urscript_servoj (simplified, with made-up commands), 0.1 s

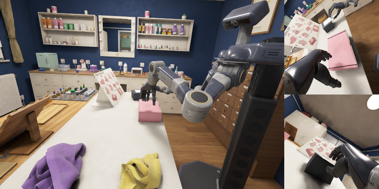R joints 37 38 -41 47 136 -52 -113, 678 -196 878, 68 57 -46, 35 29 89, 30, tips 15 24 124, 21 69 125, 4 69 125, -12 70 122, -27 72 109. L joints 62 73 -74 102 80 -80 -7, 470 224 951, -10 9 -99, -73 67 14, 90, tips 15 6 124, 21 -99 125, 4 -99 125, -12 -100 122, -28 -99 105. Torso joints 543. Base. Camera 192 953 1251, 40 -86 -32, -90 -43 5
right: servoj([0.6500, 0.6569, -0.7091, 0.8196, 2.3787, -0.9129, -1.9783])
right: rq_move(176)
right: set_thumb([0.015, 0.024, 0.124])
right: set_index([0.021, 0.069, 0.125])
right: set_middle([0.004, 0.069, 0.125])
right: set_ring([-0.012, 0.070, 0.122])
right: set_little([-0.027, 0.072, 0.109])
left: servoj([1.0828, 1.2827, -1.2899, 1.7802, 1.3971, -1.3913, -0.1263])
left: rq_move(16)
left: set_thumb([0.015, 0.006, 0.124])
left: set_index([0.021, -0.099, 0.125])
left: set_middle([0.004, -0.099, 0.125])
left: set_ring([-0.012, -0.100, 0.122])
left: set_little([-0.028, -0.099, 0.105])
set_torso([0.543])
set_base([0.000, 0.000, 0.0000])

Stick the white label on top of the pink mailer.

right: servoj([0.6341, 0.6633, -0.7013, 0.8092, 2.3837, -0.9068, -1.9851])
right: rq_move(175)
left: rq_move(15)
left: set_little([-0.028, -0.100, 0.105])
set_base([0.000, 0.000, 0.0001])
